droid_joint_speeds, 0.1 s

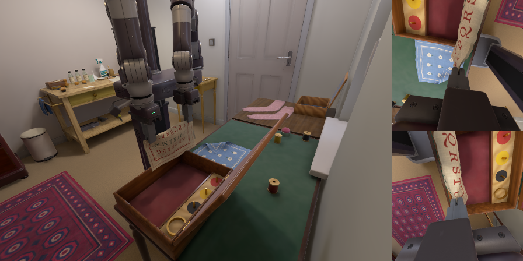R joints 33 13 33 123 2 12 -124, 276 -330 971, -1 2 -100, 100 -2 -1, 2. L joints -56 34 17 99 -1 30 -34, 285 -139 973, 0 1 -100, -100 1 0, 2. Torso joints 790. Base. Camera 728 -639 1269, -56 69 -47, 80 60 -6

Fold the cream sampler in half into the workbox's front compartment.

[0.70, 0.32, -0.10, -0.42, -0.04, 0.20, -0.66, 1.00, -0.36, 0.55, -0.22, -0.74, 0.00, 0.41, 0.36, 0.95, 0.000, 0.000, 0.000, 0.00]
